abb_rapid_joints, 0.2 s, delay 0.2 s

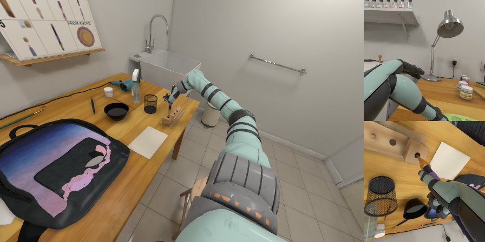R joints 2 79 22 76 132 -79 -152, 503 -609 173, 95 -6 -32, -21 64 -74, 0, tips 60 76 68, 19 40 51, 4 38 45. L joints -47 52 24 124 46 16 58, 341 449 119, 74 -52 -43, -67 -62 -41, 81, tips 13 10 103, 18 -89 104, 3 -89 105. Torso joints 173. Base. Head -60 34. Camera 149 -78 548, 28 -72 -64, -85 -50 19
T_ROB_R: MoveAbsJ [2.4,78.7,22.0,75.9,132.3,-79.0,-151.8], vmax, fine, tool0;
T_ROB_R: g_MoveTo 0.0;
T_ROB_R: Set_thumb [59.9,76.4,67.7];
T_ROB_R: Set_index [18.8,40.0,51.0];
T_ROB_R: Set_middle [4.1,38.0,45.0];
T_ROB_L: MoveAbsJ [-47.4,52.0,24.2,124.3,46.0,16.0,57.8], vmax, fine, tool0;
T_ROB_L: g_MoveTo 80.6;
T_ROB_L: Set_thumb [12.7,10.3,103.3];
T_ROB_L: Set_index [17.8,-89.0,104.3];
T_ROB_L: Set_middle [3.4,-89.5,105.3];
Set_torso [172.5];
Set_base [0.0,0.0,0.0];
Set_head [-60.2,34.0];

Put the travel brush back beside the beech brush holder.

T_ROB_R: MoveAbsJ [3.3,76.2,20.5,75.4,130.2,-77.9,-153.6], vmax, fine, tool0;
T_ROB_R: Set_thumb [54.4,80.0,67.1];
T_ROB_R: Set_index [18.9,41.1,48.2];
T_ROB_R: Set_middle [4.2,40.0,44.0];
Set_base [0.0,-0.2,0.0];
